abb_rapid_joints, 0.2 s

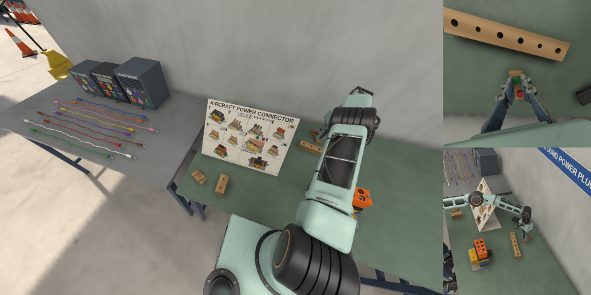R joints 10 75 -24 38 29 67 -47, 712 -196 41, 7 4 -100, -34 94 1, 18. Torso joints 412. Base. Camera -11 159 699, 55 20 -81, 33 -94 0
MoveAbsJ [9.8,75.0,-24.0,38.1,28.6,67.3,-46.6], vmax, fine, tool0;
g_MoveTo 18.2;
Set_torso [412.1];
Set_base [0.0,0.0,0.0];

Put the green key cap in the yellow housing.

MoveAbsJ [9.6,73.4,-24.0,39.5,28.4,67.5,-46.9], vmax, fine, tool0;
g_MoveTo 0.1;
